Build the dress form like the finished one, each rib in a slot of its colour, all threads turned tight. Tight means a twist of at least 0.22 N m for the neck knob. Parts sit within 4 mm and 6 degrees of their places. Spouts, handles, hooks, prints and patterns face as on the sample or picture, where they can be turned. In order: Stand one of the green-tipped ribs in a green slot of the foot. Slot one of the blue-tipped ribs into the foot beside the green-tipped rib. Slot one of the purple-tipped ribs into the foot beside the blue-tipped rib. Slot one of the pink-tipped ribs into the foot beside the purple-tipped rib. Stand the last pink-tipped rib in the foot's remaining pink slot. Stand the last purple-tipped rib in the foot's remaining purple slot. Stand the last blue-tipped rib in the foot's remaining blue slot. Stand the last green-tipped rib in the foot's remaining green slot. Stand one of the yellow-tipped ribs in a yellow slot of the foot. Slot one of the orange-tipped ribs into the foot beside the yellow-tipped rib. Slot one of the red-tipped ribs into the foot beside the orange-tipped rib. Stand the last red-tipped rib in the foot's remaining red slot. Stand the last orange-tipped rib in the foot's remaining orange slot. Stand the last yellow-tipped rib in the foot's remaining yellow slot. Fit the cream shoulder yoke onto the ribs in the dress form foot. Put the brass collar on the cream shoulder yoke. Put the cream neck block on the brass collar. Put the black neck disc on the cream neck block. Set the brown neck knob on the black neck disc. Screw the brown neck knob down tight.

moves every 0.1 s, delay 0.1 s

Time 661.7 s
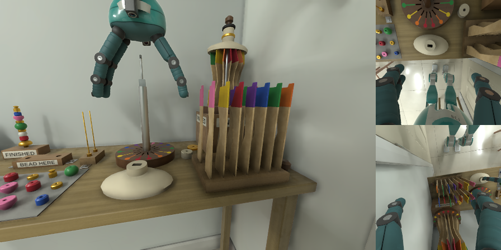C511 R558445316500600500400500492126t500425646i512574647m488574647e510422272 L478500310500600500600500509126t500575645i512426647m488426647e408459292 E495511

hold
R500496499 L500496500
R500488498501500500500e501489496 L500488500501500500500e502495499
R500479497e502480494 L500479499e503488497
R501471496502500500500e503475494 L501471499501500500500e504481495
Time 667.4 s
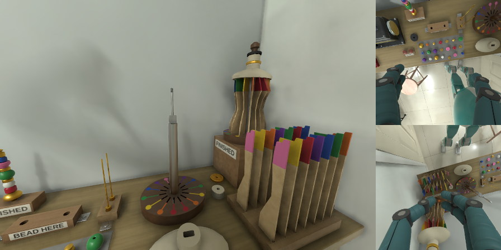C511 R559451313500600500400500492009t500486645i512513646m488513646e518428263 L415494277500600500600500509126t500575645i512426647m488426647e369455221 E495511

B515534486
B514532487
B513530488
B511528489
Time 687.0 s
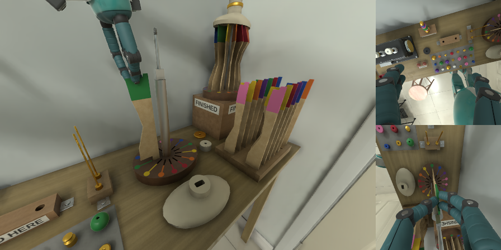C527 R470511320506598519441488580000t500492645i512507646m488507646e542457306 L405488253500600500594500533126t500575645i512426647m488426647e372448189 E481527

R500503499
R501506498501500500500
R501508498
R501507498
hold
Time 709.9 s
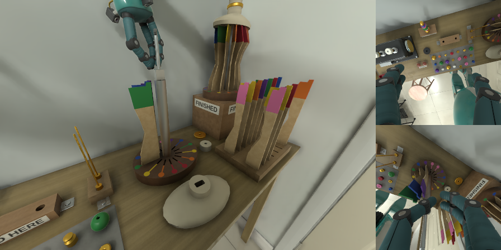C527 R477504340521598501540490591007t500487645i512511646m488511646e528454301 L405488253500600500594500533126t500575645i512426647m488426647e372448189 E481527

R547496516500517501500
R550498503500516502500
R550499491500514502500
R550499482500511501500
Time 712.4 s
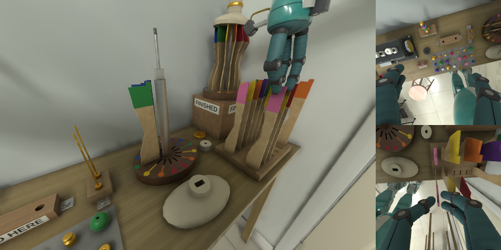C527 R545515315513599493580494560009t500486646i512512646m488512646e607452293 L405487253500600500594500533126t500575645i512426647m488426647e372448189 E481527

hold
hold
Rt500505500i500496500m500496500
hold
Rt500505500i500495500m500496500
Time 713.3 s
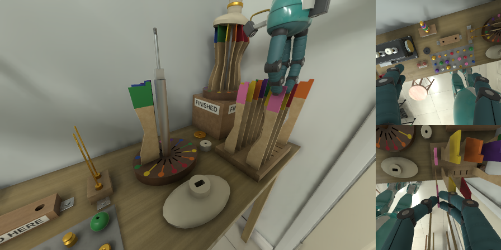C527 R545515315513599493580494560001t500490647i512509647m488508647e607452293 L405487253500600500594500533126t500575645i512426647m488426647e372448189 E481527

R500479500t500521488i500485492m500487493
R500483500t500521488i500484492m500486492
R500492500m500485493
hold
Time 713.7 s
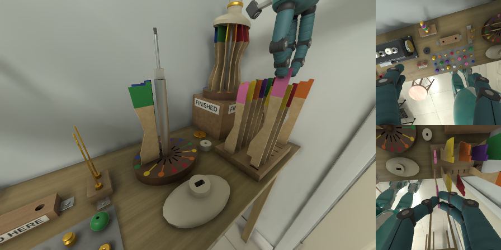C527 R545508315513599493580494560000t500492645i512508646m488507646e607449292 L405487253500600500594500533126t500575645i512426647m488426647e372448189 E481527

hold
R492497502
R482495506500499499500
R470495513501497499500
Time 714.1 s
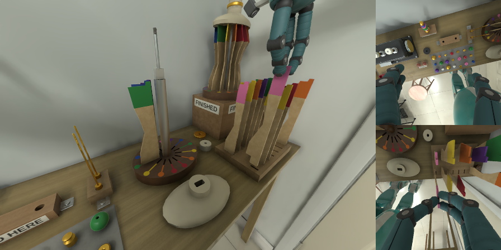C527 R543507316513599493580494560000t500492645i512508646m488507646e606449292 L405487253500600500594500533126t500575645i512426647m488426647e372448189 E481527

R460496519501496499500
R455497525500497499500
R454498529e449500520
R454498532
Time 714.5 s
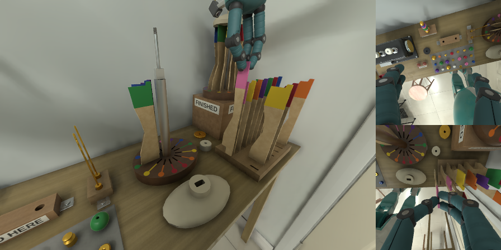C527 R526505325515599493577492563000t500492645i512508646m488507646e590450301 L405487253500600500594500533126t500575645i512426647m488426647e372448189 E481527

R454497532500499499500
R453500530499498499500
R452499528499498499500
R450499521500496499500
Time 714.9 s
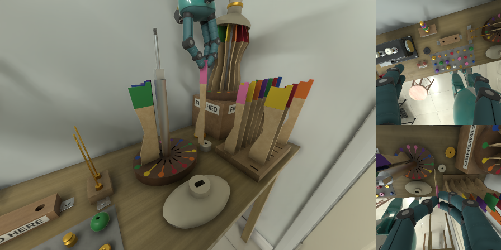C527 R505505338517598492576492565000t500492645i512508646m488507646e565451307 L405488253500600500594500533126t500575645i512426647m488426647e372448189 E481527

R447500512500493500500
R447501500500491500500
R450503490500490499500
R460505487501491500500
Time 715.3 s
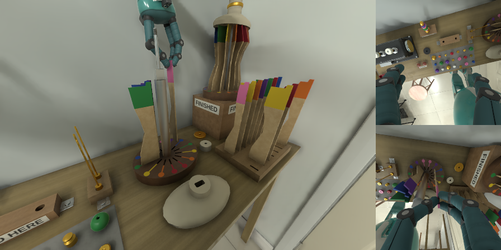C527 R483505341519598492569492572000t500492645i512508646m488507646e537454304 L405488253500600500594500533126t500575645i512426647m488426647e372448189 E481527

R471507489501494500500
R484510493500496500500
R493511495
R498507498500499501500
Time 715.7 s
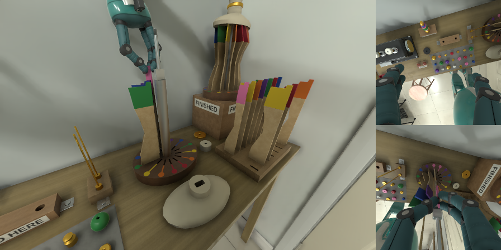C527 R472508336520598494562492578000t500492645i512508646m488507646e523457299 L405488253500600500594500533126t500575645i512426647m488426647e372448189 E481527

hold
hold
R502500500
R503500501
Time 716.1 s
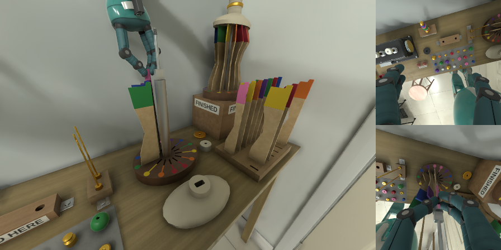C527 R472509336519598494562492578000t500492645i512508646m488507646e524457300 L405488253500600500594500533126t500575645i512426647m488426647e372448189 E481527

hold
hold
hold
R500501500
R500502500
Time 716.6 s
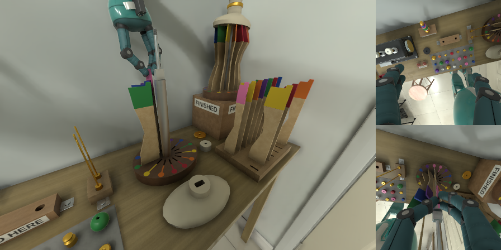C527 R473509336519598494562492578000t500492645i512508646m488507646e525457300 L405488253500600500594500533126t500575645i512426647m488426647e372448189 E481527

R500505500
R500506500
R500505500t500519490i500484492m500485492
hold
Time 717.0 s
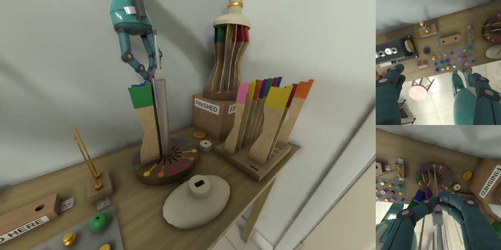C527 R473511336519598494562492578000t500492645i512508646m488507646e525458300 L405488253500600500594500533126t500575645i512426647m488426647e372448189 E481527

hold
hold
R499503500
R499506499500500499500
R499508499
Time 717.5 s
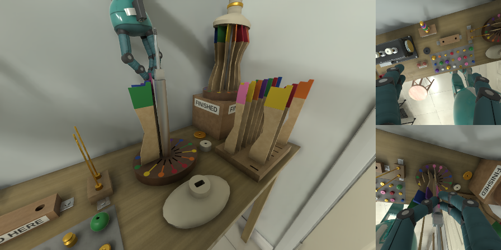C527 R473512336519598494562492578000t500492645i512508646m488507646e525459301 L405488253500600500594500533126t500575645i512426647m488426647e372448189 E481527

R499507499
hold
R500502500
hold
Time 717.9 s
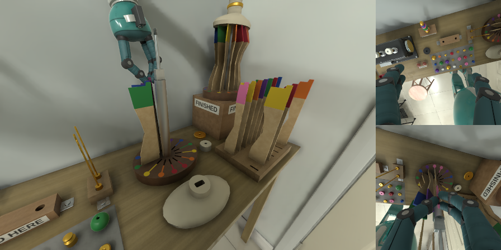C527 R472514336520598495562492578000t500492645i512508646m488507646e524460300 L405488253500600500594500533126t500575645i512426647m488426647e372448189 E481527

hold
R500503500t500510496i500492497m500492497
Rt500499500i500499500m500499500
R500498501t500498500i500501500m500501500
R501492502t500497500i500503500m500503500
R503482503501501499500i500503500m500503500
R508476504501503499500t500498500
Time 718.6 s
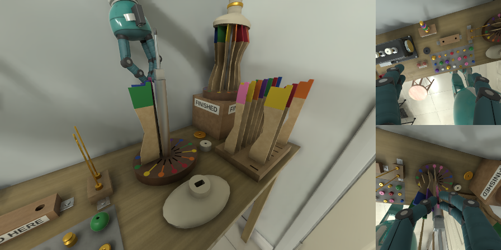C527 R472513336520598494562492578002t500489645i512509646m488509646e524459300 L405488253500600500594500533126t500575645i512426647m488426647e372448189 E481527

R517479508501506500500t500498500i500502500m500502500
R528484513501509500500t500498500m500502500
R539490516500510501500
R547493514500510502500t500499500i500501500
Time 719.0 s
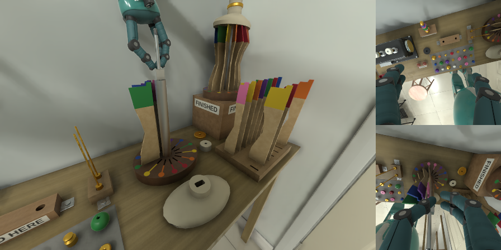C527 R479504340520598495568490573007t500487645i512512646m488511646e530454302 L405488253500600500594500533126t500575645i512426647m488426647e372448189 E481527

R551496506500508502500
R553498498501506502500
R552501490501504502500e564493503
R551501485500503501500
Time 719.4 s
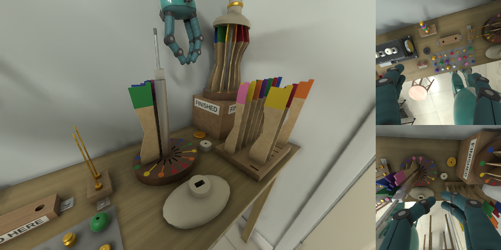C527 R501502343516598493576492564009t500486645i512512646m488512646e555452307 L405488253500600500594500533126t500575645i512426647m488426647e372448189 E481527

R550502482499503501500
R548505481500503501500
R543507481500502501500
R535509483
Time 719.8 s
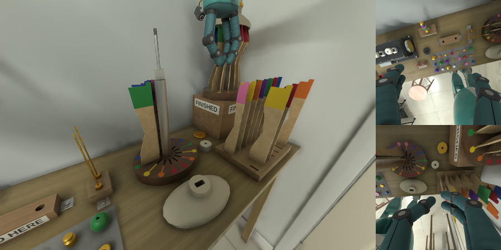C527 R520503337514599493579493560009t500486645i512512646m488512646e581450305 L405488253500600500594500533126t500575645i512426647m488426647e372448189 E481527

R523511489
R512512494
R504508498
hold
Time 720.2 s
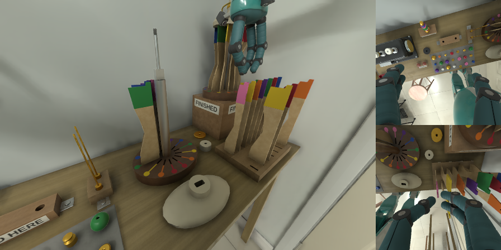C527 R533508331513599493580493560009t500486645i512512646m488512646e593452301 L405488253500600500594500533126t500575645i512426647m488426647e372448189 E481527

hold
hold
hold
R500507500
R500513500
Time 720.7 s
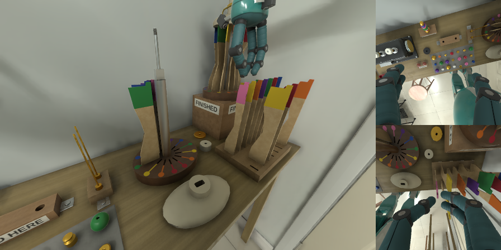C527 R534509331513599493580493560009t500486645i512512646m488512646e593452301 L405488253500600500594500533126t500575645i512426647m488426647e372448189 E481527

R500515500
R500513500
R500511500
R500507500
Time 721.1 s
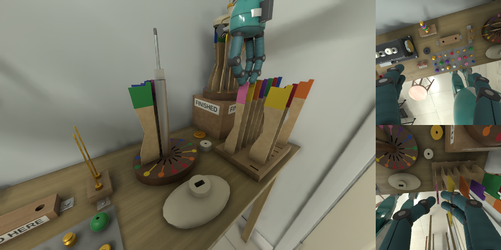C527 R534515331513599493580493560009t500486645i512512646m488512646e593454301 L405488253500600500594500533126t500575645i512426647m488426647e372448189 E481527

R500503500
hold
hold
Rt500504500i500496500m500497500
Rt500505500m500496500
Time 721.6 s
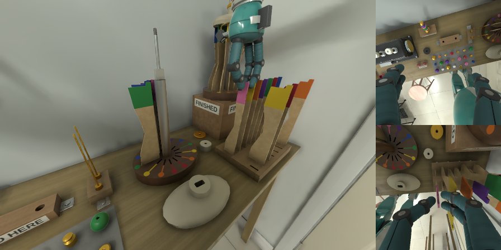C527 R534517331514599493580493560009t500486645i512512646m488512646e593455302 L405488253500600500594500533126t500575645i512426647m488426647e372448189 E481527

Rt500505500i500496500
Rt500505500i500495500m500496500
Rt500499500i500498500m500501500
Rt500507497i500495498m500495498
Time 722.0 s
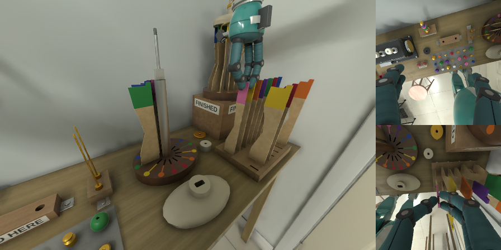C527 R534516331513599493580493560001t500491646i512509647m488509647e593455302 L405488253500600500594500533126t500575645i512426647m488426647e372448189 E481527

Rt500515492i500489495m500489495
Rt500521488i500485492m500484492
hold
R500494500i500485493
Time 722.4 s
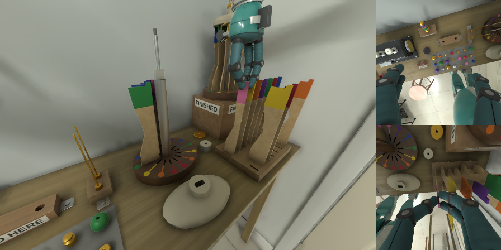C527 R534516331513599493580493560000t500492645i512508646m488509646e593455302 L405488253500600500594500533126t500575645i512426647m488426647e372448189 E481527

R500486500t500519490m500485493
R499480501e499489498
R499480500i500485493e498488498
R500487500
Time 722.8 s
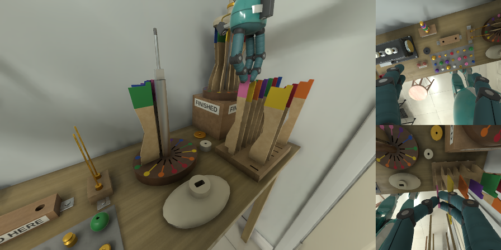C527 R534511331513599493580493560000t500493645i512507646m488508646e593452301 L405487253500600500594500533126t500575645i512426647m488426647e372448189 E481527

hold
hold
hold
R492497502500502500500
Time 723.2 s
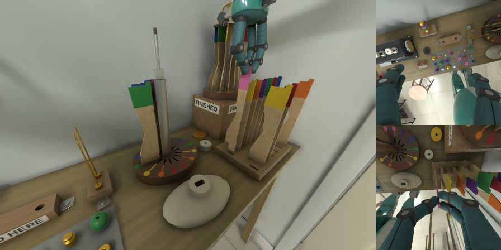C527 R534508331513599493580493560000t500493645i512507646m488508646e593451301 L405487253500600500594500533126t500575645i512426647m488426647e372448189 E481527

R483494504500504500500
R469493507500507499500
R458495511500509498500
R450496514499509498500
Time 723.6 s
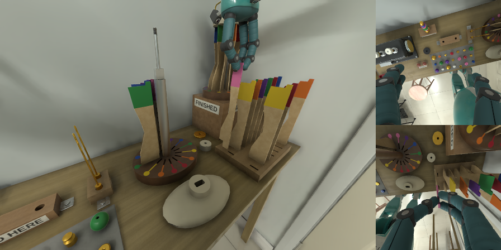C527 R526506333513599492583493555000t500493645i512507646m488508646e585450303 L405487253500600500594500533126t500575645i512426647m488426647e372448189 E481527

R447497514498509499500
R446498512498508499500
R445499510499507499500
R446501507499505499500
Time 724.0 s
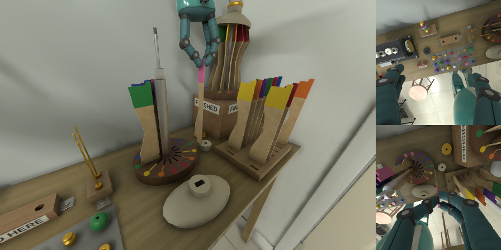C527 R507504337514598488589493545000t500493645i512507646m488508646e560452308 L405487253500600500594500533126t500575645i512426647m488426647e372448189 E481527

R447503504500503500500
R457505501
R468508501
R481510501
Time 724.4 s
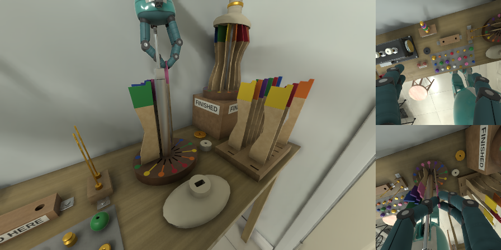C527 R482506339515598485592492539000t500493645i512507646m488508646e534455304 L405487253500600500594500533126t500575645i512426647m488426647e373448189 E481527

R491511500
R498507500
hold
hold
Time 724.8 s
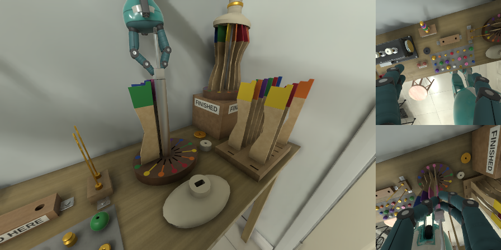C527 R477509339515598486592492539000t500493645i512507646m488508646e527458302 L405487253500600500594500533126t500575645i512426647m488426647e372448189 E481527

hold
hold
R500501500
R500504500
R500507499
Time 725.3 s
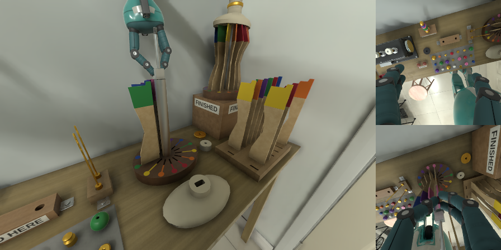C527 R477510339514598486592492539000t500493645i512507646m488508646e527458302 L405487253500600500594500533126t500575645i512426647m488426647e372448189 E481527

hold
R500502500
hold
hold
R500503500
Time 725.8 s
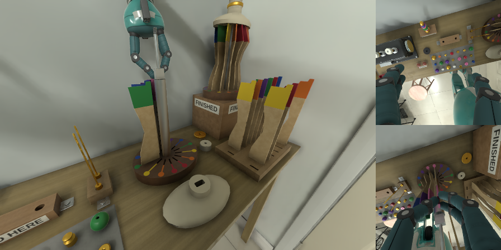C527 R477512339514598486592492539000t500493645i512507646m488508646e528459302 L405487253500600500594500533126t500575645i512426647m488426647e372448189 E481527

R500506500
R500507500
R499506499
R499504499
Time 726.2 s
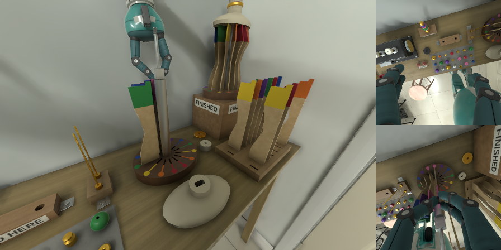C527 R477514339514598486592492539000t500493645i512507646m488508646e528460302 L405487253500600500594500533126t500575645i512426647m488426647e372448189 E481527

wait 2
R500503500t500514493i500488494m500488495
Rt500505498i500496498m500496498
R501497501t500499500i500501500m500501500
R502491501t500498500i500502500m500502500
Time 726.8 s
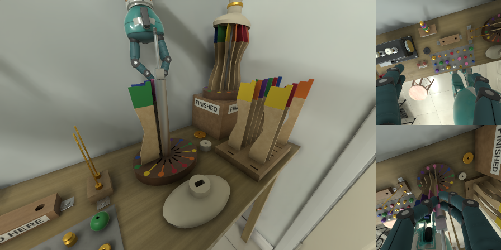C527 R476514339514598486592492539000t500492645i512508646m488508646e528460303 L405487253500600500594500533126t500575645i512426647m488426647e372448189 E481527

R504482501500500499500t500497500i500503500m500503500
R509477501500499499500
R520480501500498499500t500497500i500503500
R533484502501497499500t500497500
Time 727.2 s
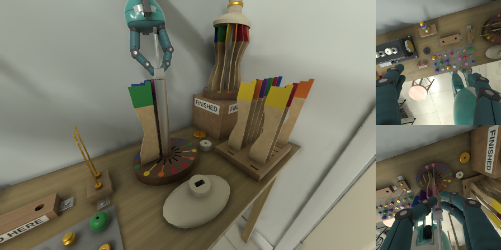C527 R479508339515598486592491539005t500489645i512511646m488511646e529457302 L405487253500600500594500533126t500575645i512426647m488426647e372448189 E481527

R543489504501497500500
R549493505500496501500
R552496505500496501500e554491505
R552497505500496501500
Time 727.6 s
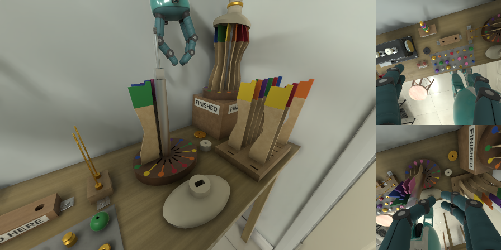C527 R496503341516598488589491544009t500486645i512512646m488512646e549452307 L405487253500600500594500533126t500575645i512426647m488426647e372448189 E481527

R552498504501496501500
R552501504501495501500m500501500
R553501504500495502500
R552502504500495502500m500501501
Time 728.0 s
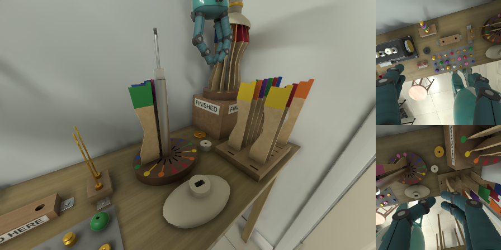C527 R518502343515598491586491549009t500486645i512513646m488512646e572450306 L405488253500600500594500533126t500575645i512426647m488426647e372448189 E481527

R551502504500495501500
R550504503500495501500
R546507503500495500500
R539509502500496500500
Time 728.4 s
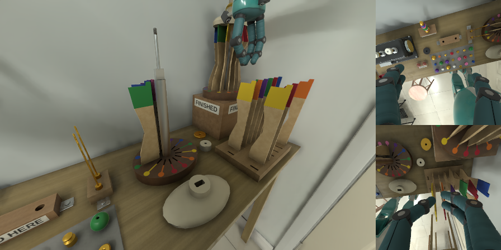C527 R541503345513599492583494556010t500486645i512513646m488513647e591451302 L405487253500600500594500533126t500575645i512426647m488426647e372448189 E481527

R525511502
R512512501500499500500
R504509500
R501503500e500497499
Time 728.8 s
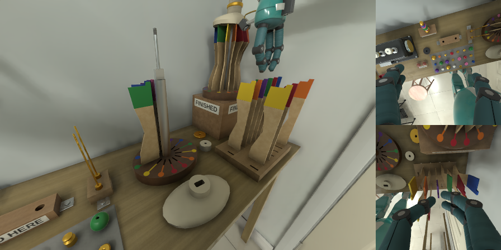C527 R552508346513599493580494559010t500486645i512513646m488513647e599453298 L405487253500600500594500533126t500575645i512426647m488426647e372448189 E481527

hold
hold
R500507500
R499513501
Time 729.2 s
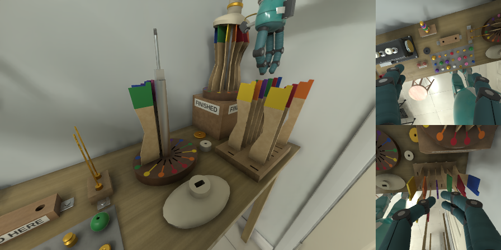C527 R553509346513599492580494559010t500486645i512513646m488513647e599452298 L405488253500600500594500533126t500575645i512426647m488426647e372448189 E481527

R499515501
R500513500
R500510499
R500507500
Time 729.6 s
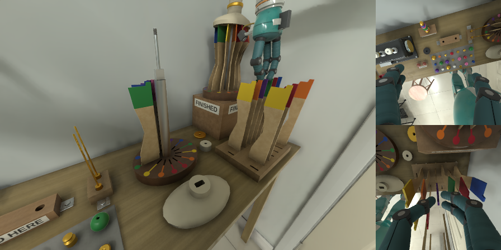C527 R553515346513599492580494559010t500486645i512513646m488513647e599454298 L405488253500600500594500533126t500575645i512426647m488426647e372448189 E481527

R500504500
R500501500
hold
hold
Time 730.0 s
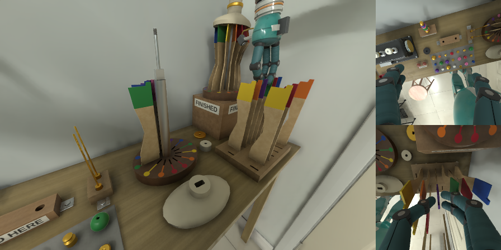C527 R553517346513599492580494559010t500486645i512513646m488513647e599455298 L405488253500600500594500533126t500575645i512426647m488426647e372448189 E481527

hold
Rt500502501i500499501m500497500
Rt500504501i500496501m500494500
Rt500504500i500496500
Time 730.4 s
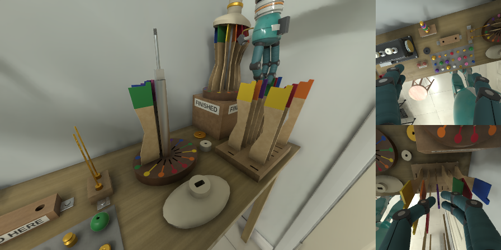C527 R553517346513599492580494559009t500487645i512513646m488513647e599455298 L405488253500600500594500533126t500575645i512426647m488426647e372448189 E481527

Rt500506500i500494500m500494500
Rt500506500i500494500m500495500
R500495500t500506497i500495498m500495497
R500488500t500513492i500490494m500489494
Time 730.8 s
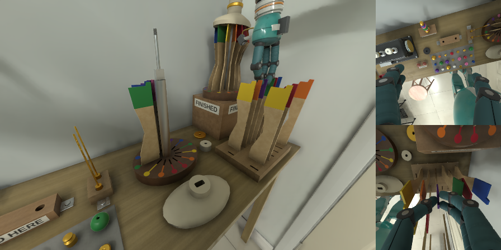C527 R553516346513599493580494559001t500491647i512509648m488508648e599455298 L405488253500600500594500533126t500575645i512426647m488426647e372448189 E481527

R500482500t500520487i500484491m500483490
R500479500m500484492
R500485500t500520489
hold
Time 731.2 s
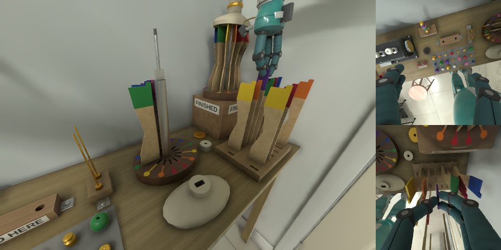C527 R553511346513599493580494559000t500492645i512507646m488507646e599453298 L405488253500600500594500533126t500575645i512426647m488426647e372448189 E481527

hold
R505498493500501499500
R512495485500504499500
R520494474501506499500
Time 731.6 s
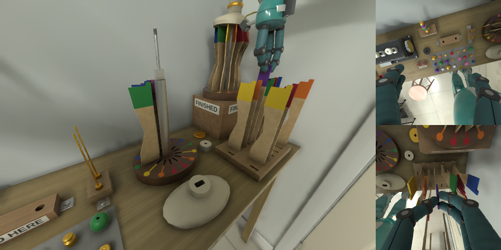C527 R553508345514599492581493559000t500492645i512507646m488507646e600452297 L405488253500600500594500533126t500575645i512426647m488426647e372448189 E481527

R525496464501508499500
R526497456500512499500
R523497454499514499500
R514496454498515500500
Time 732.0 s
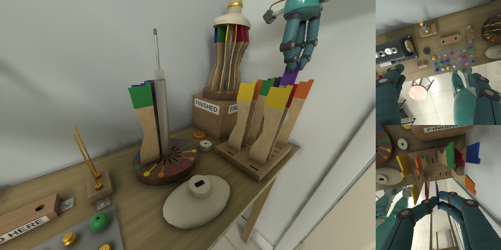C527 R563506330514599492587491548000t500492645i512507646m488507646e613450287 L405488253500600500594500533126t500575645i512426647m488426647e372448189 E481527

R502497457498514500500
R489498463498513500500
R477498471498511500500e497494503
R464498483498510499500e485494516
